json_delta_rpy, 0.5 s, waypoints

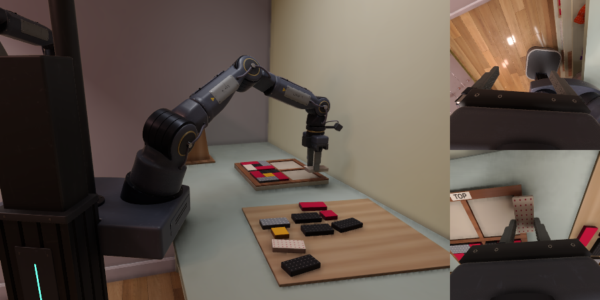R 455 -626 84, 0 0 -100, -93 -36 0, 38. L 341 286 314, 0 0 -100, 0 -100 0, 110. Base. Camera -722 -454 436, 96 13 -25, 14 -99 -1

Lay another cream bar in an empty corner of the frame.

{"right": {"position": {"x": 38.3, "y": 19.3, "z": -20.8}, "rotation": {"roll": 0.0, "pitch": 0.1, "yaw": 1.2}, "grip": 0.29}, "left": {"position": {"x": 0.1, "y": 0.1, "z": 0.0}}}
